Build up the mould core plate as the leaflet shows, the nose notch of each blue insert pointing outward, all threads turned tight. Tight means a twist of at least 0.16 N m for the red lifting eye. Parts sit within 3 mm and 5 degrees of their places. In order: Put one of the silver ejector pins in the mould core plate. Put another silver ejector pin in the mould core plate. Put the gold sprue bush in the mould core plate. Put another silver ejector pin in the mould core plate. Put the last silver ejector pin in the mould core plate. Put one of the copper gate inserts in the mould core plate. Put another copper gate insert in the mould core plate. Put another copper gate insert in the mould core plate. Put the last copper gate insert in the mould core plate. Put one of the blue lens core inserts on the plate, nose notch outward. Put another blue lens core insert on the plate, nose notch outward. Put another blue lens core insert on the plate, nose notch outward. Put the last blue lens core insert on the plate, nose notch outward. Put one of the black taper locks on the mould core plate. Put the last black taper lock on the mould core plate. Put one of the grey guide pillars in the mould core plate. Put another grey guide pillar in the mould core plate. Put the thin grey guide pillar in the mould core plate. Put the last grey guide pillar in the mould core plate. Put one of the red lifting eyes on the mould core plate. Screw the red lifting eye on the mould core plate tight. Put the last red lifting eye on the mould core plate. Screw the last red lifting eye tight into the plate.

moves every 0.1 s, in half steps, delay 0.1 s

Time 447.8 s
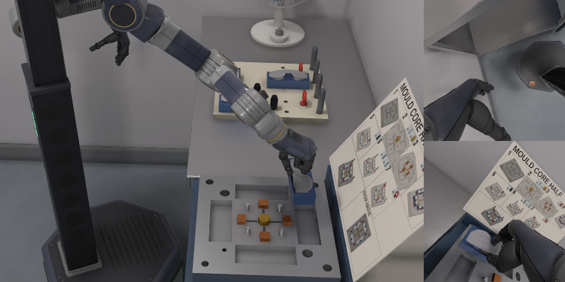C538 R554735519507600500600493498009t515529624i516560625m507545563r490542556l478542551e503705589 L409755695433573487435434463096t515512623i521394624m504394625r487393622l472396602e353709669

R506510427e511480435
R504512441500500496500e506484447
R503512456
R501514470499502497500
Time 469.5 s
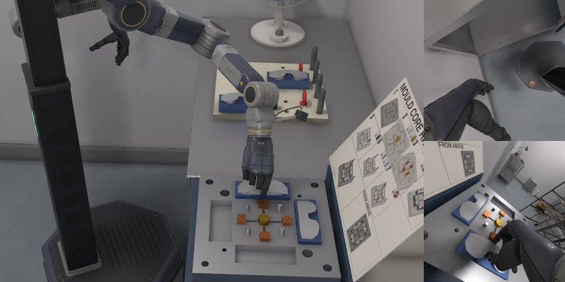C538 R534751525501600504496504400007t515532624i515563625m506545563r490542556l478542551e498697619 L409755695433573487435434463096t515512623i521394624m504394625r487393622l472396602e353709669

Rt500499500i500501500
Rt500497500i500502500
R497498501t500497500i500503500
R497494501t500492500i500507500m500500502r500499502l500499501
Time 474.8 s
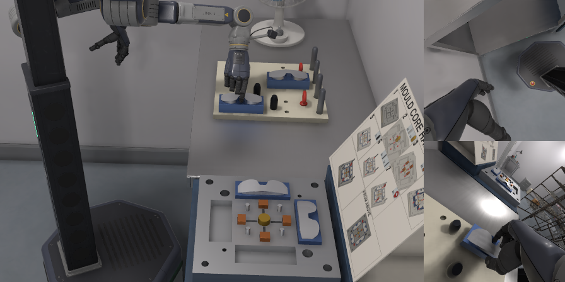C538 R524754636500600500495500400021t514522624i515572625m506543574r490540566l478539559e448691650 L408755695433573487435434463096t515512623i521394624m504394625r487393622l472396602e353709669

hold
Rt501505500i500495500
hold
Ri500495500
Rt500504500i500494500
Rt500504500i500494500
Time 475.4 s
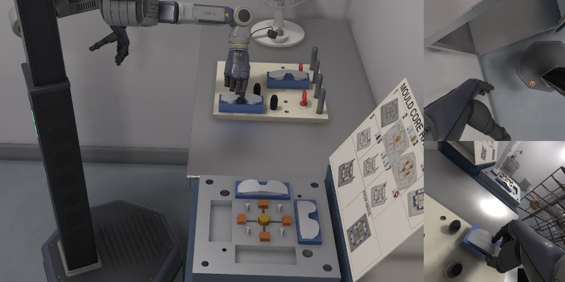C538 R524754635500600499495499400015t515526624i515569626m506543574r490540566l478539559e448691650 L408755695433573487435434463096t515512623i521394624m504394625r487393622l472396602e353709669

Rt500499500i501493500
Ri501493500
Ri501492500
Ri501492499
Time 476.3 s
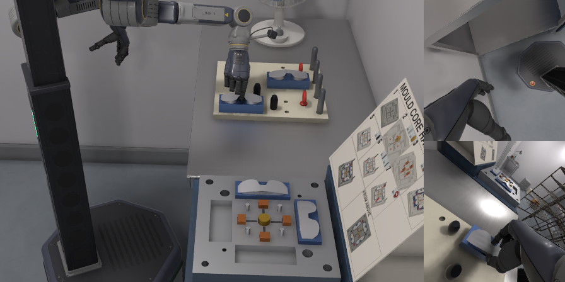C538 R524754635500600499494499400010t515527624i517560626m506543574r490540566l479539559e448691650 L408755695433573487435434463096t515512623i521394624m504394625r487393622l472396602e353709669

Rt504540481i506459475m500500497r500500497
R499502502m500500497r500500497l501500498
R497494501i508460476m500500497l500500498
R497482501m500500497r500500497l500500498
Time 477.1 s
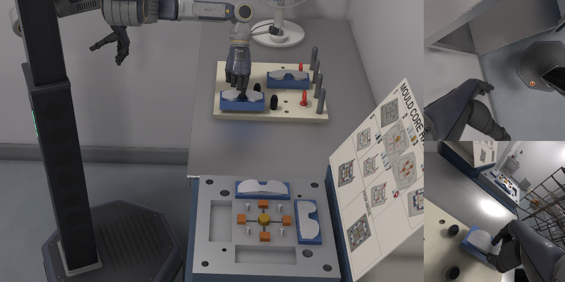C538 R525749633500600500495500400008t515529624i516560626m507544567r490540559l479540554e448689651 L408755696433573487435434463096t515512623i521394624m504394625r487393622l472396602e353709669

R518464417e518502499
R522470403498500499500e525504497
R519472398m500501499r500501499l500501499e530506495
R518474395e535506493
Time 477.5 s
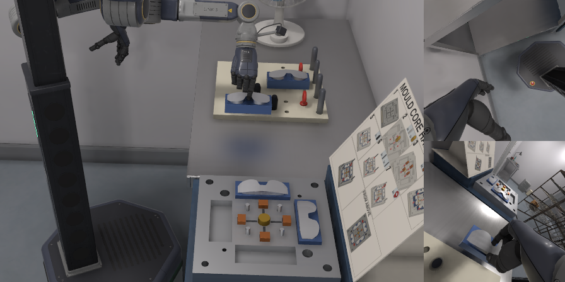C538 R529742616500600499495499400008t515529624i516560626m507544564r490541557l478541552e451690651 L408755695433573487435434463096t515512623i521394624m504394625r487393622l472396602e353709669

R517476395496500500500e543506489
R515478394r499501499e546508486
R514480396e550506483
R514480396e555504481
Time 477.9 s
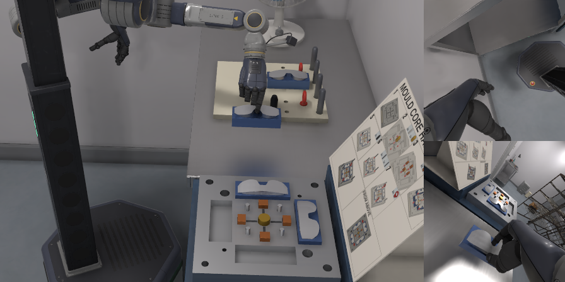C538 R533738593499600498495498400009t515529624i516560626m507545563r490542556l478542551e461691649 L408755695433573487435434463096t515512623i521394624m504394625r487393622l472396602e353709669

R512478395496500499500e556504477
R510478394e560502474
R508478395496498499500e561500471
R506478395e564498465
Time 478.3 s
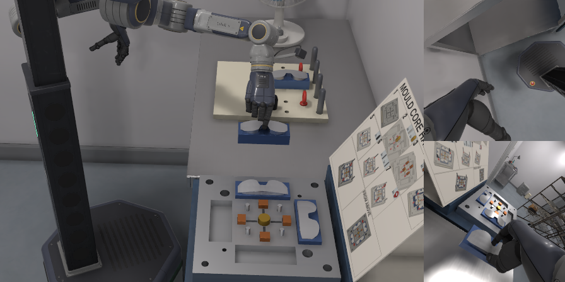C538 R537734569499600497495497400009t515529624i516560626m507545563r489543556l478542551e474692644 L408755695433573487435434463096t515512623i521394624m504394625r487393622l472396602e353709669

R503478396e566496460
R501478395496500499500e565494455
R499482394e562496447
R499488396e560496442
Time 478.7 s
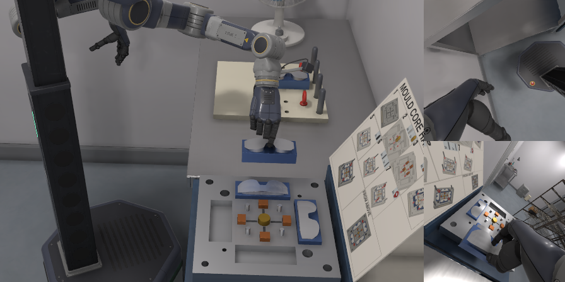C538 R538731545499600495496495400009t515529624i516560626m507545563r489543556l478542551e489691634 L408755695433573487435434463096t515512623i521394624m504394625r487393622l472396602e353709669

R495492395496500499500e556496436
R494494396e551496432
R492494396e548494429
R490494397496500499500e543494425
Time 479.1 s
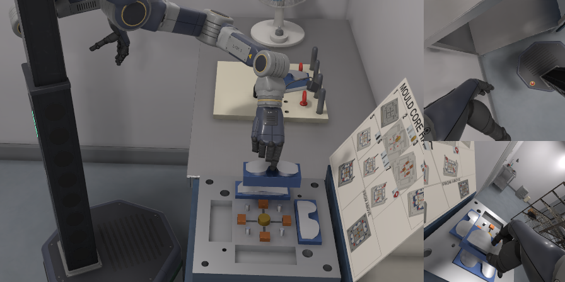C538 R538730521499600494496494400009t515529624i516560626m507545563r489543556l478542551e502690620 L409755695433573487435434463096t515512623i521394624m504394625r487393622l472396602e353709669

R488496396e536494422
R487502398496498499500e531494418
R484508405e522498418
R486514417496500499500e514500428
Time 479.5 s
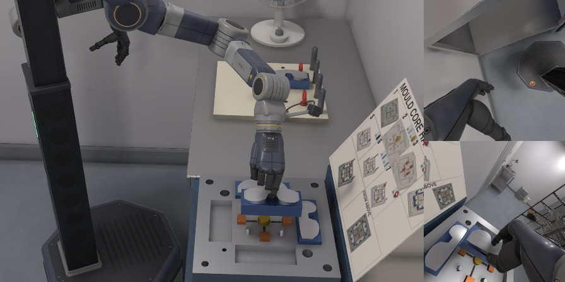C538 R536732498499600493496493400009t515529624i516560626m507545563r489543556l478542551e511688601 L409755695433573487435434463096t515512623i521394624m504394625r487393622l472396602e353709669

R487520430e505504439
R489524448e500508452
R493524465e496510466
R496522479e496510479
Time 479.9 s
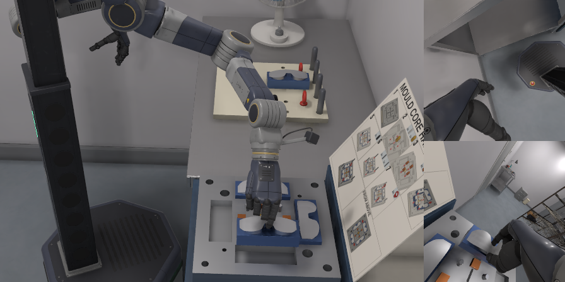C538 R533737481499600492496492400009t515529624i516560626m507545563r489543556l478542551e513689587 L409755695433573487435434462096t515512623i521394624m504394625r487393622l472396602e353709669

R497512490e496508490
Re497504497
hold
R497492503498500499500
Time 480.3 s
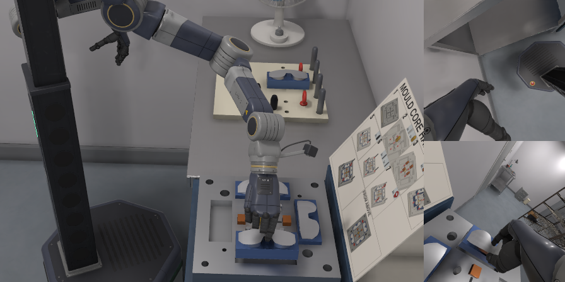C538 R532742477499600492496492400009t515529624i516560626m507545563r489543556l478542551e512691584 L409755695433573487435434462096t515512623i521394624m504394625r487393622l472396602e353709669

hold
hold
hold
hold
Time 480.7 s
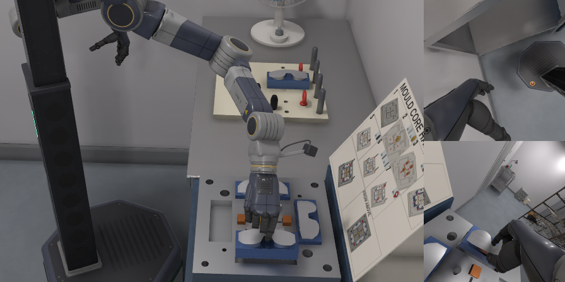C538 R532742477500600491496491400009t515529624i516560626m507545563r489543556l478542551e512691584 L409755695433573487435434462096t515512623i521394624m504394625r487393622l472396602e353709669

R496490505
R495490507t507539481
hold
hold
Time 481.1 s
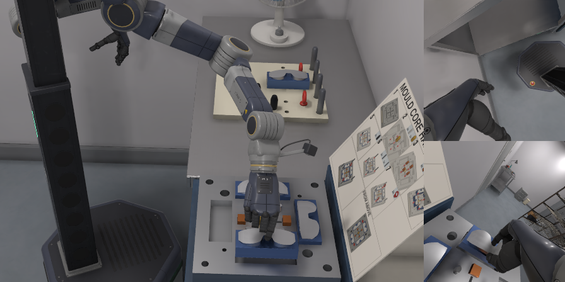C538 R532742478500600491496491400009t515529624i516560626m507545563r489543556l478542551e512691584 L409755695433573487435434462096t515512623i521394624m504394625r487393622l472396602e353709669

hold
hold
hold
hold
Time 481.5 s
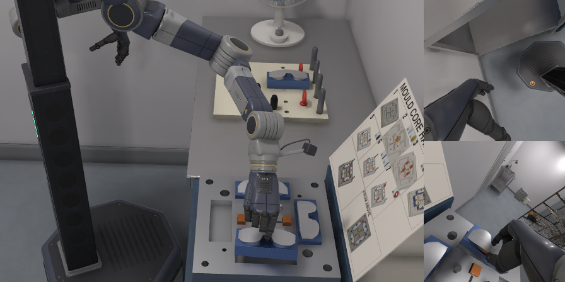C538 R532742478500600491496491400008t517529624i516560626m507545563r489543556l478542551e512691584 L409755695433573487435434462096t515512623i521394624m504394625r487393622l472396602e353709669

hold
hold
Rt503539481
hold
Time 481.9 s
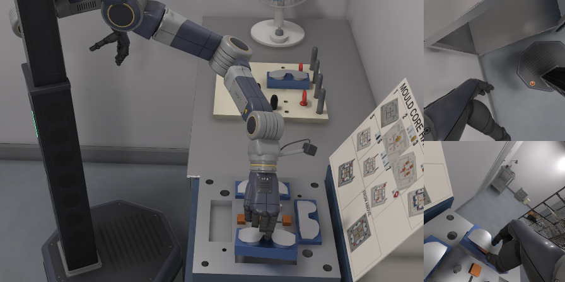C538 R532742478500600491496491400008t517529624i516560626m507545563r489543556l478542551e512691584 L409755695433573487435434462096t515512623i521394624m504394625r487393622l472396602e353709669

hold
R499494502496496500500
R502498501491492501500
R502500501489488500500
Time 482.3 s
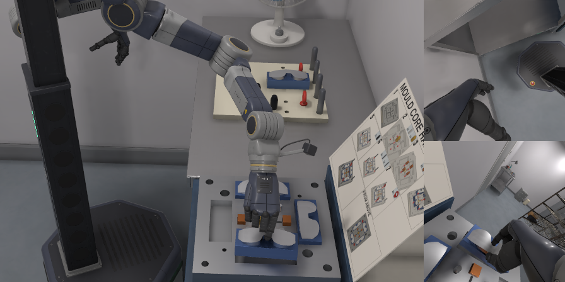C538 R532742478500600490497490401008t516529624i516560626m507545563r489543556l478542551e511692585 L409755695433573487435434462096t515512623i521394624m504394625r487393622l472396602e353709669

R502500501489488500500
R501500503492490499500e497508507
R499502502
R497502501
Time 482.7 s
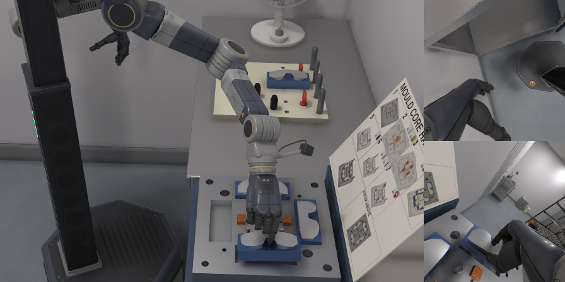C538 R534744478500599484506484402008t516529624i516560626m507545563r489543556l478542551e510695587 L409755695433573487435434462096t515512623i521394624m504394625r487393622l472396602e353709669

R495500502
R496498505
R496496509
R494494510
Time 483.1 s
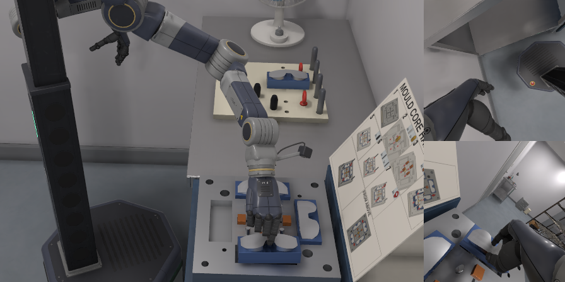C538 R534745478501599483506483402008t516529624i516560626m507545563r489543556l478542551e509696587 L409755695433573487435434462096t515512623i521394624m504394625r487393622l472396602e353709669

R489494506500500500500
R486496503502500501500
R485496500504500501500
R487496499506500500500t503538482
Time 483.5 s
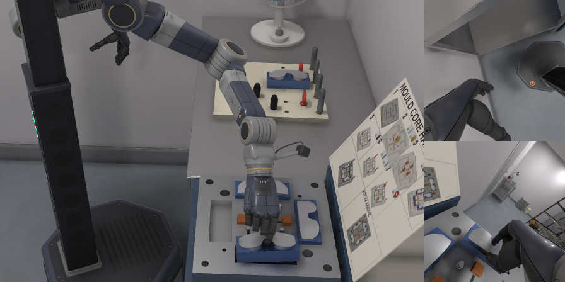C538 R532746479501599484506484402008t516529624i515560626m507545563r489543556l478542551e509696588 L409755695433573487435434463096t515512623i521394624m504394625r487393622l472396602e353709669

R493498497507500499500
R495500496508500501500
R499500497508500501500
R501498498506500500500
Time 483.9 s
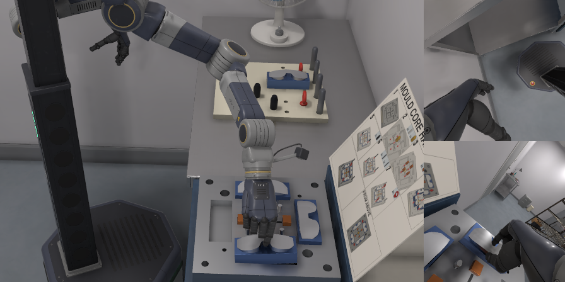C538 R531747478500599489506489401008t517529624i515560626m507545563r489543556l478542551e510695585 L409755695433573487435434463096t515512623i521394624m504394625r487393622l472396602e353709669

R501500498504500500500
R501500498
R500502500
R497504501t502539482
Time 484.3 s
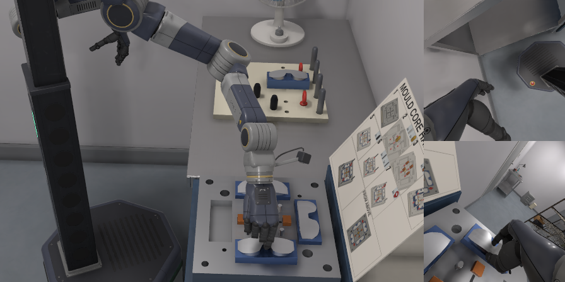C538 R532749477500600493506493400008t517529624i515560626m507545563r489543556l478542551e510694582 L409755695433573487435434463096t515512623i521394624m504394625r487393622l472396602e353709669

R497504501
R497502501
hold
hold
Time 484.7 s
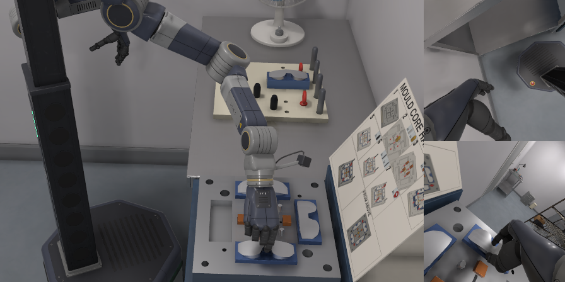C538 R532751477500600493506493400008t517529624i515560626m507545563r489543556l478542551e510695582 L409755695433573487435434462096t515512623i521394624m504394625r487393622l472396602e353709669

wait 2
R497498501t500523492i505475489
R497500501t500502499i500497499
Rt500499500i500502500
R497498501t500498500i500503500
R497496501t500497500i500503500
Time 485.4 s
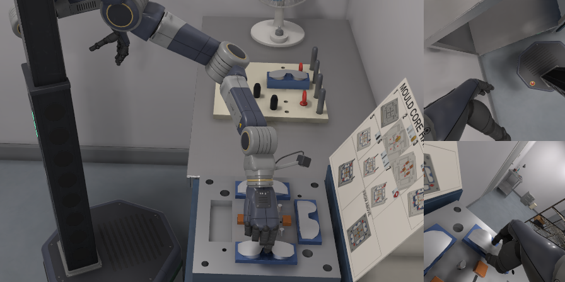C538 R532751477500600493506493400011t517527624i515561626m507545563r489543556l478542551e510695582 L408755695433573487435434463096t515512623i521394624m504394625r487393622l472396602e353709669

R497494501503500499500t500494500i500508500m500500502r500499502l500499501
R497482501t499492500i499510499r500499504l501498503e508484501
R496468505500498500500t499496500i500507499m500499507l501498506e510480508
R500460526500488500500t499500500m500500506r500499506l500500504
